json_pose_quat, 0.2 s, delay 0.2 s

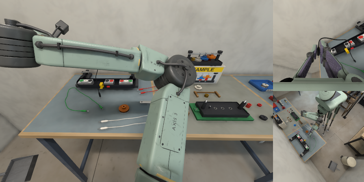R 687 273 303, 93 19 -31, -6 -76 -64, 9. Base. Head 0 38. Camera 242 0 442, 79 0 -61, 0 -100 0
{"arm": {"position": [0.687, 0.273, 0.303], "rotation": [0.266, -0.779, 0.216, -0.525], "gripper": 0.009}, "base": [0.000, 0.000, 0.000], "head": [-0.001, 0.661]}

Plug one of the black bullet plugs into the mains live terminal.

{"arm": {"position": [0.723, 0.276, 0.238], "rotation": [0.250, -0.744, 0.219, -0.580], "gripper": 0.005}}
